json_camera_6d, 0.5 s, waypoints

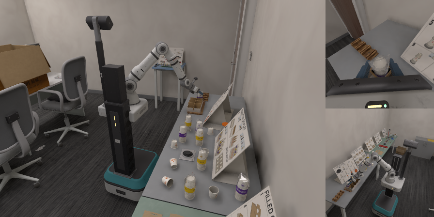R 359 -151 1936, 71 36 60, 49 36 -79, 54. Base. Camera 1606, -1 -90 -43
{"arm": {"position": [0.359, -0.151, 1.936], "rotation": [0.507, -0.858, -0.083, 0.487, 0.364, -0.794], "gripper": 0.054}, "base": [0.000, 0.000, 0.000]}

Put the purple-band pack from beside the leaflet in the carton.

{"arm": {"position": [0.358, -0.147, 1.937], "rotation": [0.507, -0.858, -0.083, 0.486, 0.365, -0.794], "gripper": 0.042}, "base": [0.000, 0.000, 0.000]}
